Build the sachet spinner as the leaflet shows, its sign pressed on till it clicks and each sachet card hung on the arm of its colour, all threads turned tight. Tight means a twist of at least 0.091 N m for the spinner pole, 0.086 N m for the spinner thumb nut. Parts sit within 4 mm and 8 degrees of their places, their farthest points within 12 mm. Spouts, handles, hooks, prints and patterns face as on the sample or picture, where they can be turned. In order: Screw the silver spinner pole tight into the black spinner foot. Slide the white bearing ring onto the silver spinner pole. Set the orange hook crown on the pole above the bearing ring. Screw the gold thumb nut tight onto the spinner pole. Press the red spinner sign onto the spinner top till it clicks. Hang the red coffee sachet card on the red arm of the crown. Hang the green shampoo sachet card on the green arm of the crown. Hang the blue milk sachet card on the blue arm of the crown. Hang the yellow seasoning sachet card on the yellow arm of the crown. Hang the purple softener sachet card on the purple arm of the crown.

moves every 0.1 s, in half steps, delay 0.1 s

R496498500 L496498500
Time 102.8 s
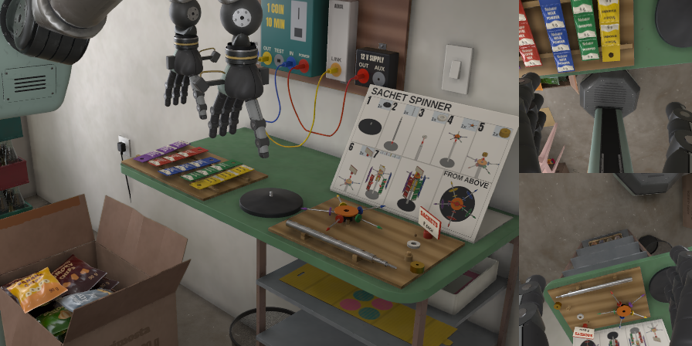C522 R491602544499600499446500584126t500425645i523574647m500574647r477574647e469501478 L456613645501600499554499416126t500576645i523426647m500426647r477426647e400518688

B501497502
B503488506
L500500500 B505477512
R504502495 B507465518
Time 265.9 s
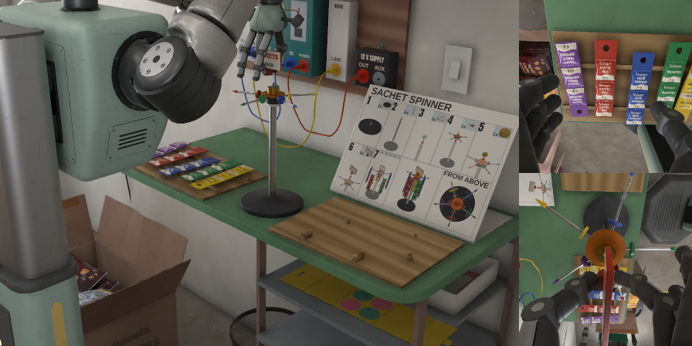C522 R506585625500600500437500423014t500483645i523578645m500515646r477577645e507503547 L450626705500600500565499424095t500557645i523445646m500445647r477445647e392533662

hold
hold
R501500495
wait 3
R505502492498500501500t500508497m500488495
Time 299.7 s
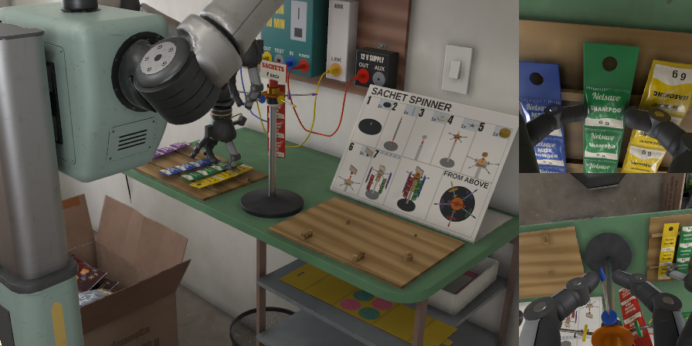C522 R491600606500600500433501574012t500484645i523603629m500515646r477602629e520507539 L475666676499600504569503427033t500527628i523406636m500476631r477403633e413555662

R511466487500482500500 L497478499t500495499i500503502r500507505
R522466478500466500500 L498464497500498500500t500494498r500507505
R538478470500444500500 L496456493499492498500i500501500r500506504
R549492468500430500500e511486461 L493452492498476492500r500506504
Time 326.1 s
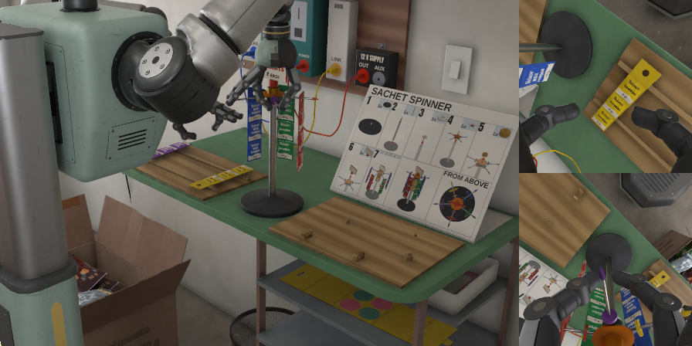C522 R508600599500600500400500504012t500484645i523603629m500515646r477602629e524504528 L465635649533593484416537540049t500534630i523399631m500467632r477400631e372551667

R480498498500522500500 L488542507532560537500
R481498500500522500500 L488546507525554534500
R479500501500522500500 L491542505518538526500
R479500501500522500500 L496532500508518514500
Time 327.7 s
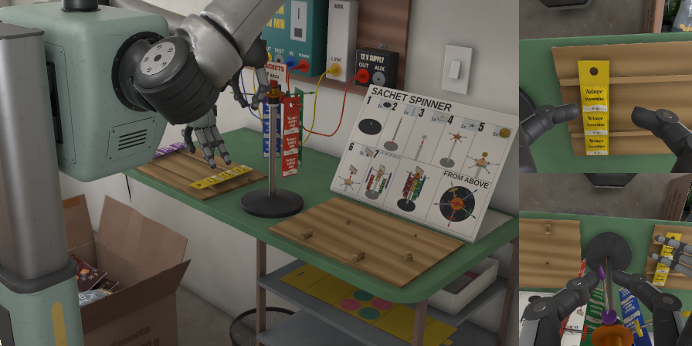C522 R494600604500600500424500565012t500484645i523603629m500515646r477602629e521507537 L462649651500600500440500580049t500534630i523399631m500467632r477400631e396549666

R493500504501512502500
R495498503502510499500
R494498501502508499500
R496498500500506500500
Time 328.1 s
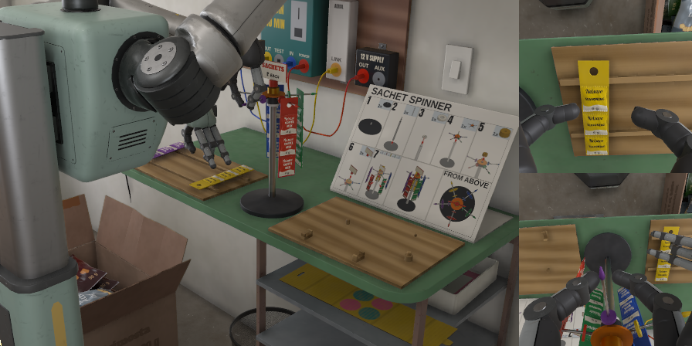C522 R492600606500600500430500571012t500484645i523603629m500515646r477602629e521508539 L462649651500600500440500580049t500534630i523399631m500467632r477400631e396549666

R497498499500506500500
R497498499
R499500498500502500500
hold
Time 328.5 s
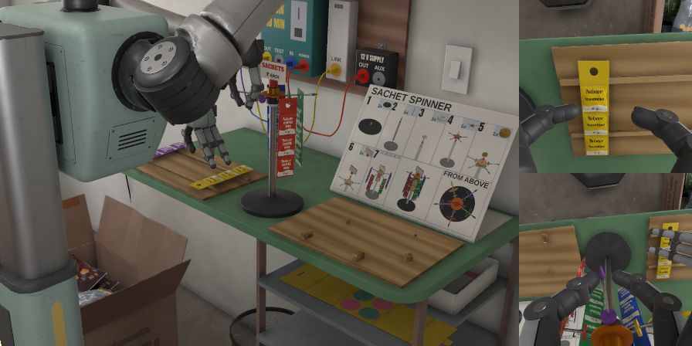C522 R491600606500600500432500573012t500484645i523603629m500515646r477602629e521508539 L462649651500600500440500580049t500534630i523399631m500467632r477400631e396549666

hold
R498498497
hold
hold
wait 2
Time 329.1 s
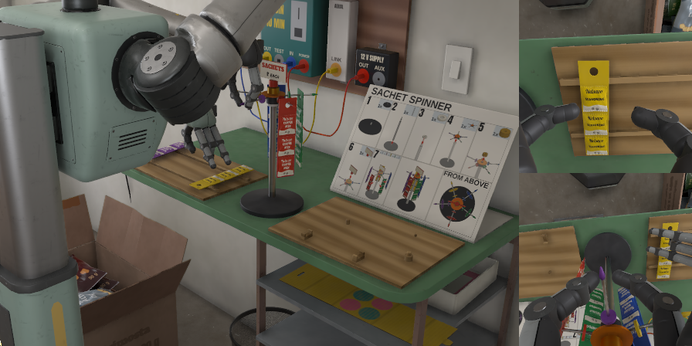C522 R491600606500600500432500574012t500484645i523603629m500515646r477602629e520508540 L462649651500600500440500580049t500534630i523399631m500467632r477400631e396549666

L505508497500498500500
L511518498499496498500
L522532501500494496500
L530544503499492494500
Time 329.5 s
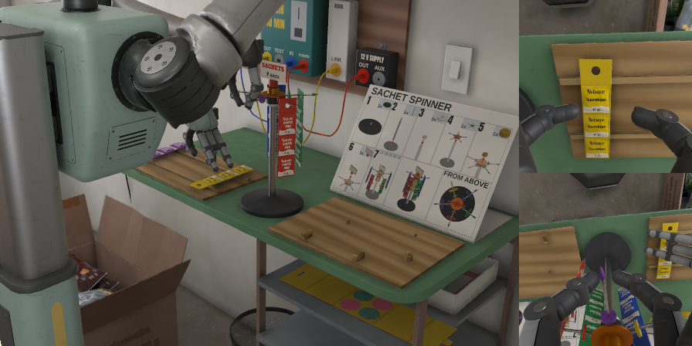C522 R491600606500600500432500574012t500484645i523603629m500515646r477602629e520508540 L465653652502600499438502578049t500534630i523399631m500467632r477400631e398552666

L530552503498492492500
L526550501498494492500
L516542500
L506530499499498498500
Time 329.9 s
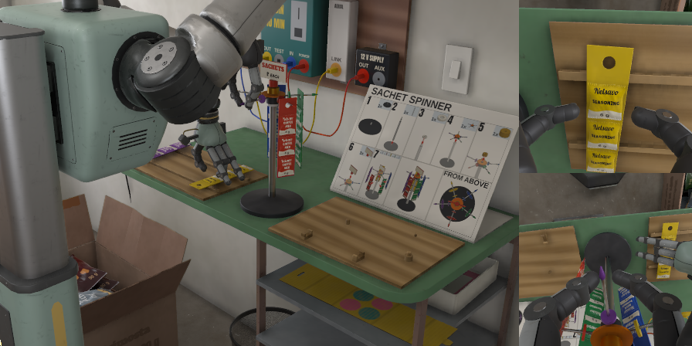C522 R491600607500600500432500574012t500484645i523603629m500515646r477602629e520508540 L470664653506600497435506575049t500534630i523399631m500467632r477400631e401559666

L501520497
L498512497
hold
hold
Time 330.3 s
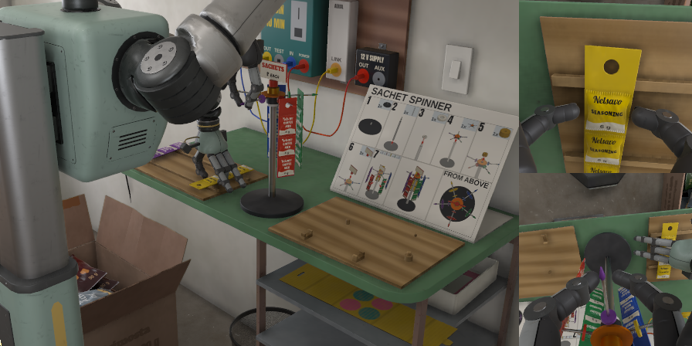C522 R491600606500600500432500574012t500484645i523603629m500515646r477602629e520508540 L470668653506600497434506575049t500534630i523399631m500467632r477400631e402561666

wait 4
L499496498
hold
hold
hold
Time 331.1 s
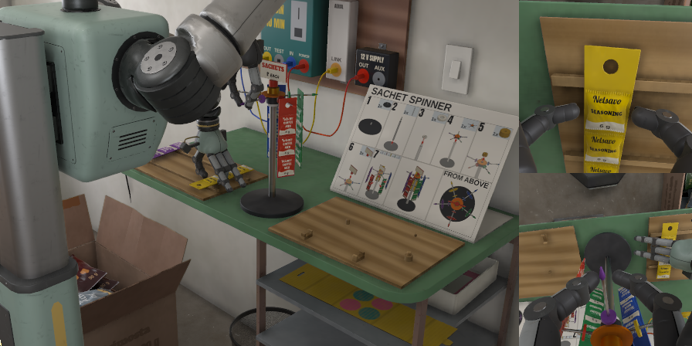C522 R491600606500600500432500574012t500484645i523603629m500515646r477602629e520508540 L470667653506600497434506575049t500534630i523399631m500467632r477400631e401561666

Lt500497499m500503499r500498498
Lt500495499m500505499
hold
Lm500504499
Lt500497500m500505500
Lt500494500m500505500
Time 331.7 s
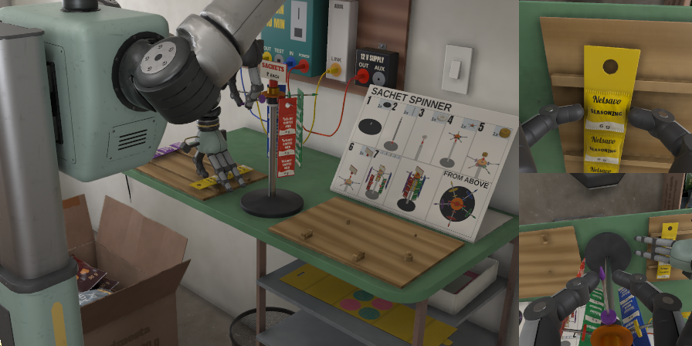C522 R491600606500600500432500574012t500484645i523603629m500515646r477602629e520508540 L470667653506600497434506575040t500530629i523399631m500472631r477400632e401561666

Lt500497500m500502500
Lt500498499i500499499m500503499
Lt500497498i500501501m500506497r500501500
Lt500496498i500505504m500509496r500504503
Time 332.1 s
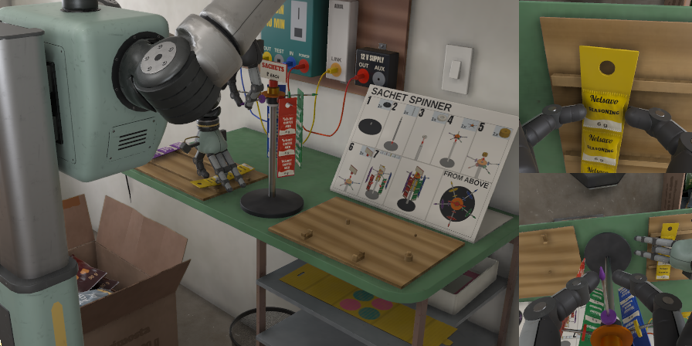C522 R491600606500600500432500574012t500484645i523603629m500515646r477602629e520508540 L470667653506600497434506575036t500528629i523399631m500474631r477400632e401561666

R501494497 L499496498i500507506m500508496r500506505
R500486496 L497492499t500494498i500507506m500509497r500505503
R503476493500494500500 L497484502i500506505r500503502
R511464487500482500500 L495474503i500505504r500502502e497482499
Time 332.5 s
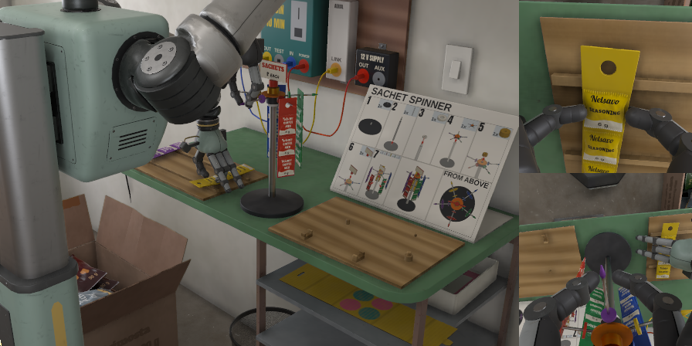C522 R491599606500600500432500573012t500484645i523603629m500515646r477602629e520507538 L470666653506600497434506575036t500528630i523406637m500475630r477409638e401560666

R524468478500464500500 L492464502500498500500r500506504
R540482469500442500500e505480462 L489458502499496498500t500494497r500504503
R550492467500428500500e510482462 L489452497494484490500i500501501r500501501
R557496475500424500500e508486467 L486442492485466479500
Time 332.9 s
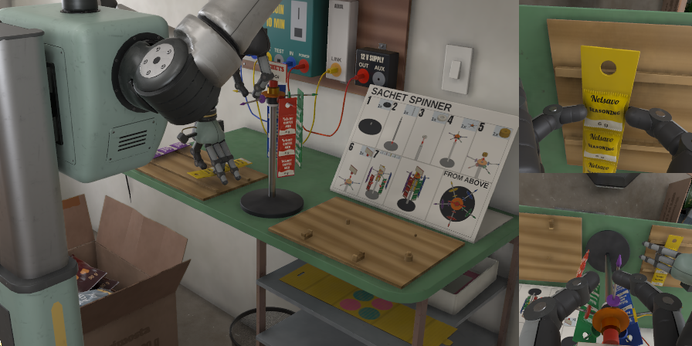C522 R498593602500600500411500546012t500484645i523603629m500515646r477602629e521502530 L468658654508600496432508573036t500528629i523411640m500475631r477415642e394556667

R558498484499424498500e503490475 L485440486476450472500
R558498491499426498500e500492484 L486442480468440466500
R558500500500426500500e496494493 L488446477461438465500
R559502509500424500500 L490450476454438467500
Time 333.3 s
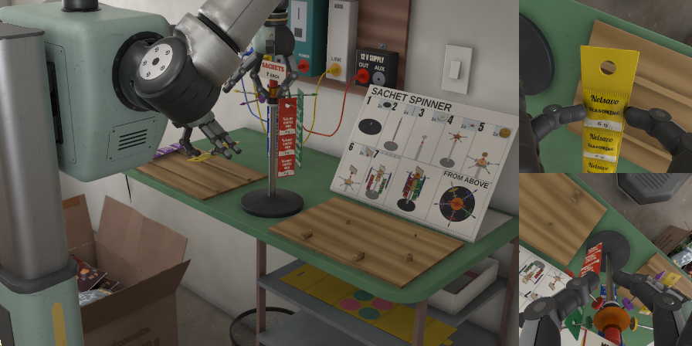C522 R511593599500600500400500491012t500484645i523603629m500515646r477602629e521500525 L466646651534593485415537537036t500528629i523411640m500474631r477413641e367558666

R547512509501440497500 L493456474449442470500
R528528504501466497500 L495458473446446472500
R513534499500484500500 L494458471440450473500
R503524498 L494460471436454475500
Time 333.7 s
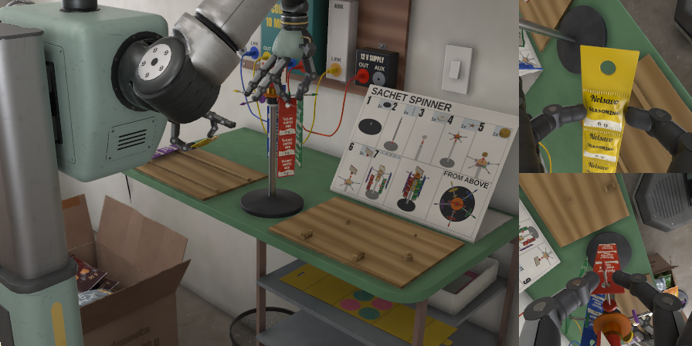C522 R520598601500600500410500456012t500484645i523603629m500515646r477602629e522502527 L465636645562574473422559481036t500528629i523411640m500474631r477413641e344565659

R501512497 L495460473433458477500
R500504496 L494458471431464478500
L494458471427468479500
L498456469425474480500
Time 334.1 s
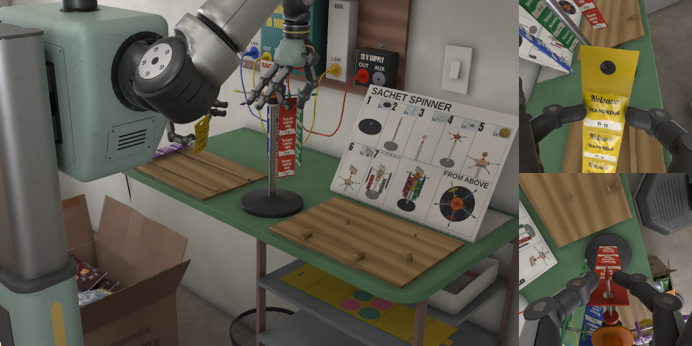C522 R520600601500600500411500455012t500484645i523603629m500515646r477602629e523503528 L464626640582545464444547432036t500528629i523411640m500474631r477413641e332567652

L503454466423480481500
L511450463421484482500
L524454467432490485500
L540470474453496488500e545522529
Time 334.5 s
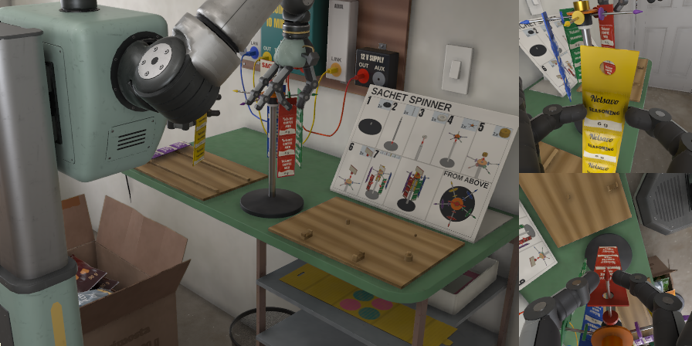C522 R520600601500600500411500455012t500484645i523603629m500515646r477602629e523503528 L465615633591511461460506409036t500528629i523411640m500474631r477413641e332570651

L544484480475500494500e551518530
L533492489492500498500
L517498494
L507498496
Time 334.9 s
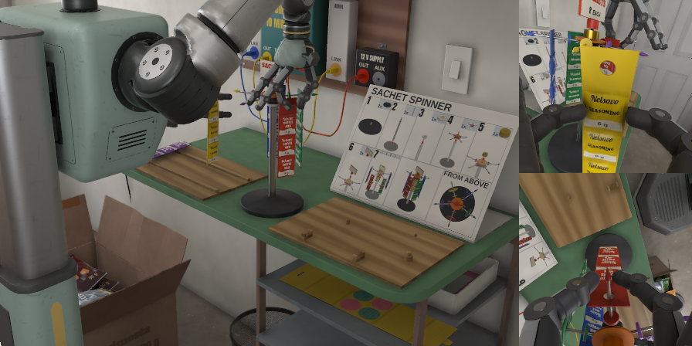C522 R520600601500600500411500455012t500484645i523603629m500515646r477602629e523503528 L473612630592500460460492408036t500528629i523411640m500474631r477413641e339573656

hold
hold
hold
hold
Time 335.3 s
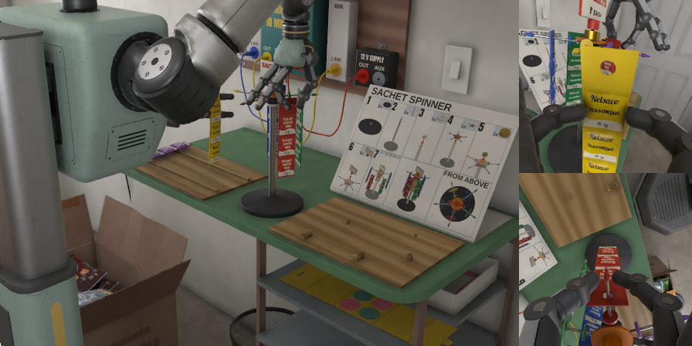C522 R520600601500600500411500455012t500484645i523603629m500515646r477602629e523503528 L473612630592500460461492408036t500528629i523411640m500474631r477413641e340573656

hold
L500500496
hold
hold
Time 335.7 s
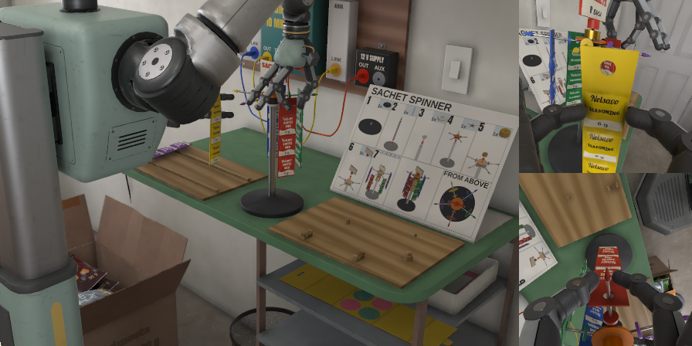C522 R520600601500600500411500455012t500484645i523603629m500515646r477602629e523503528 L473612630592500460461492408036t500528629i523411640m500474631r477413641e340573656

hold
L505498504502498499500
L510496513503496501500
L518494526507494503500
L527494533510492501500
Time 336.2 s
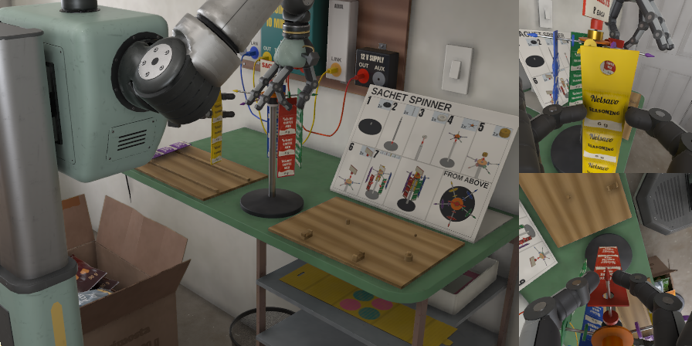C522 R520600601500600500411500455012t500484645i523603629m500515646r477602629e523503528 L475612632593501462463494408036t500528629i523411640m500474631r477413641e341573656

L532496523508492502500
L535496507505496501500
L535496493503498501500
L533498485
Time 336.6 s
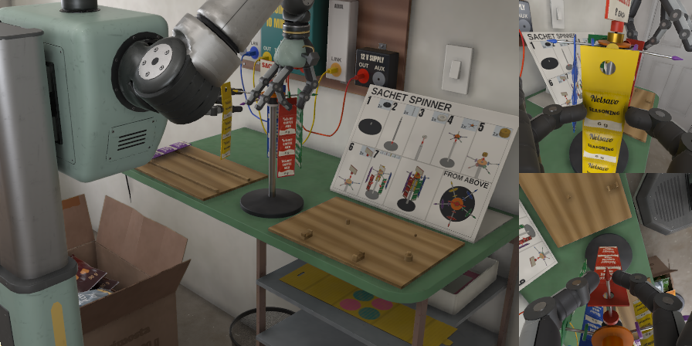C522 R520600601500600500411500455012t500484645i523603629m500515646r477602629e523503528 L482611637594504466466498406036t500528629i523411640m500474631r477413641e346574659

L531500481
L529500483
L526502482
L525506483
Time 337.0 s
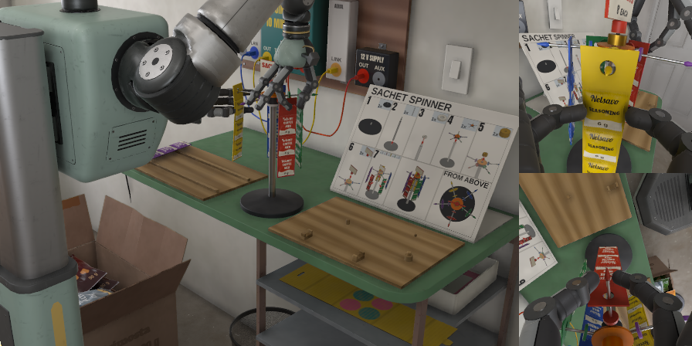C522 R520600601500600500411500455012t500484645i523603629m500515646r477602629e523503528 L489611634594504467467498406036t500528629i523411640m500474631r477413641e352576661

L520504486e527502510
L513502490
hold
hold
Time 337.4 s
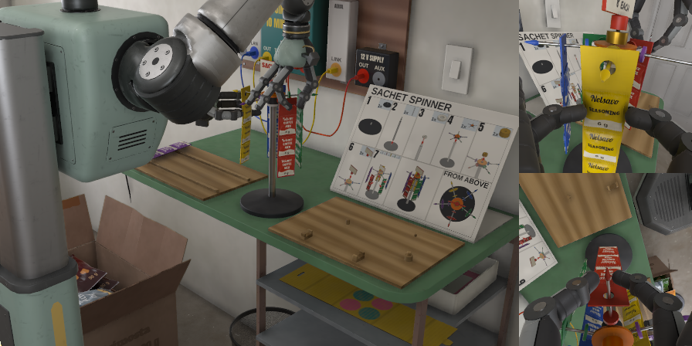C522 R520600601500600500411500455012t500484645i523603629m500515646r477602629e523503528 L493613632594504467467498406036t500528629i523411640m500474631r477413641e356577662

hold
hold
L504498495
L508498493
L506498494
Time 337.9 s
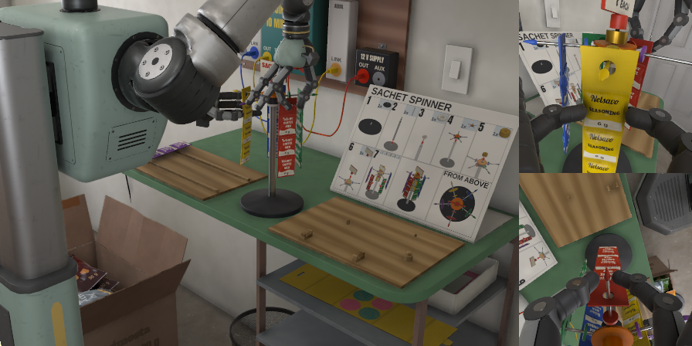C522 R520600601500600500411500455012t500484645i523603629m500515646r477602629e523503528 L493613631594504467467498406036t500528629i523411640m500474631r477413641e357577663

hold
hold
Lt500495498m500507497r500499499
Lt500498499m500502499
Lt500501500m500499500r500499500
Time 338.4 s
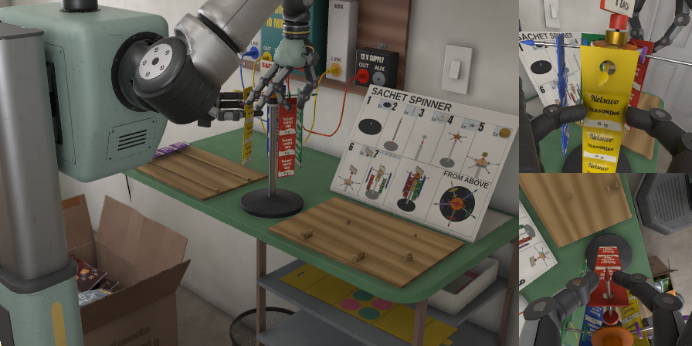C522 R520600601500600500411500455012t500484645i523603629m500515646r477602629e523503528 L494613631594504467467498406036t500528629i523411640m500474631r477415642e357577663

Lr500498499
Lt500502500m500499500
Lt500504500i500495496m500496500r500493495
Lt500506501i500493495m500493501r500493495
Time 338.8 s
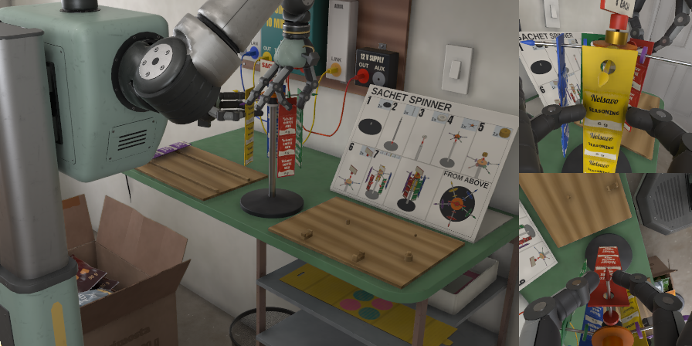C522 R520600601500600500411500455012t500484645i523603629m500515646r477602629e523503528 L494613631594504467467498406039t500529629i523411640m500473631r477412641e357577663

Li500492494m500494501r500489491
Li500491493
Lm500499500r500492494
Lr500495496
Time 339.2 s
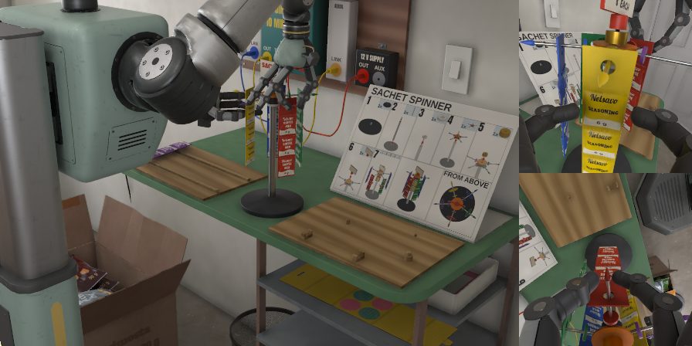C522 R520600601500600500411500455012t500484645i523603629m500515646r477602629e523503528 L494613631594504467467498406049t500534630i523401633m500467632r477405636e357577663

Li500496497
L499498498r500495496
R498498497 L491498501r500495495
R498498497500502500500 L483498506i500498498
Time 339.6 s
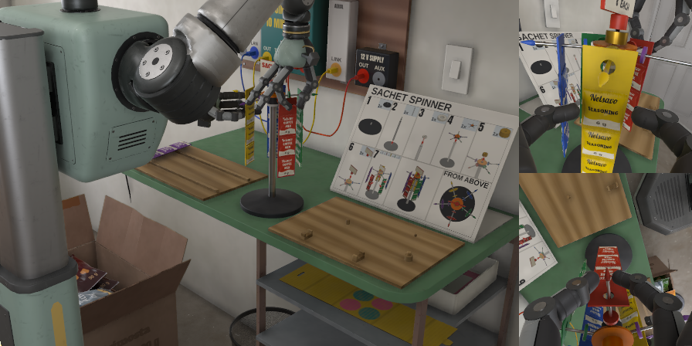C522 R520600601500600500411500455012t500484645i523603629m500515646r477602629e523503528 L493613631594504467467498406049t500535630i523399631m500467632r477400631e356577662

R495498496500504500500 L469498511
R495498496500504500500 L456498520503500501500
R494500494502506499500 L443500530508500502500
R493500492502510499500 L434502537517502506500i500497497
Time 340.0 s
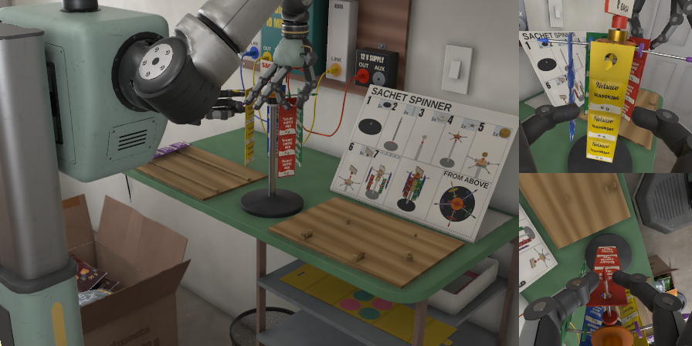C522 R519600601500600500409500458012t500484645i523603629m500515646r477602629e523503527 L484613636594506467467500406049t500535630i523399631m500467632r477398629e347574659

R491498493500512500500 L424508548538506512500
R489498493500512500500 L418516558557510517500
R489500493500514500500 L424522564569516522500
R488500491500516500500 L431526564571520525500
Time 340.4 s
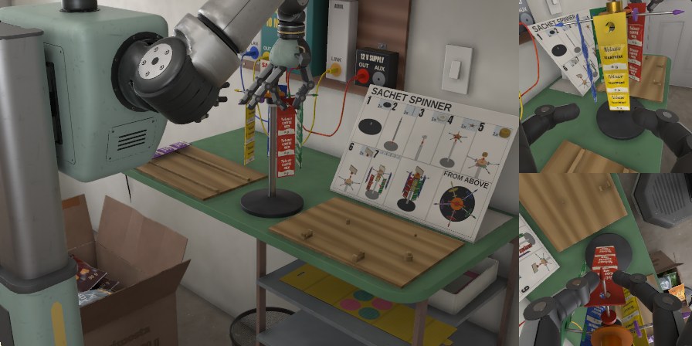C522 R517600600500600500406500467012t500484645i523603629m500515646r477602629e523503527 L467617649590530468459532414049t500535630i523399631m500467632r477398629e332567652

R486498492500518500500 L441528561569526526500
R486500492500520500500 L446528558569532526500
R484500493501522502500 L450526556568536527500
R481498495501522502500e498500504 L450526553562540530500
